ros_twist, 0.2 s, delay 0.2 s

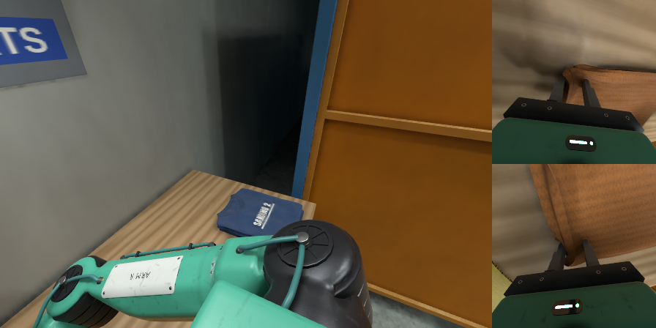R 385 145 817, 0 -20 -98, 0 -98 20, 35. L 572 148 818, 0 -21 -98, 0 -98 21, 34. Base. Head -66 32. Camera 92 -79 1542, 35 -78 -52, -91 -41 0

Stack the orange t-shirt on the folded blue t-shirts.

right_twist: {linear: {x: 0.004, y: -0.014, z: -0.004}, angular: {x: -0.15, y: -0.03, z: 0.00}}
right_gripper: {position: 0.024}
left_twist: {linear: {x: 0.004, y: -0.013, z: 0.000}, angular: {x: -0.10, y: 0.00, z: 0.00}}
left_gripper: {position: 0.025}
cmd_vel: {linear: {x: 0.000, y: 0.000}, angular: {z: 0.00}}
head: {pan: 0.00, tilt: 0.00}
